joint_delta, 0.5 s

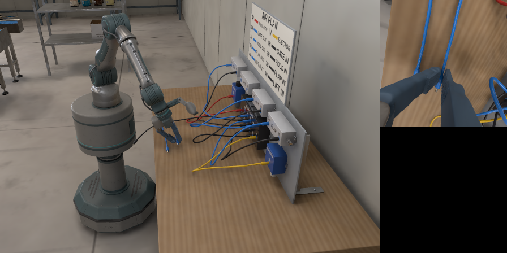R joints 57 35 96 31 43 2, 442 -470 839, 39 6 -92, 91 14 39, 8. Torso joints 50. Base. Camera 487 -1783 1663, 1 87 -50, 100 -1 -1

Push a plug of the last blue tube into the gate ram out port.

R526562349441586545498 B500500500
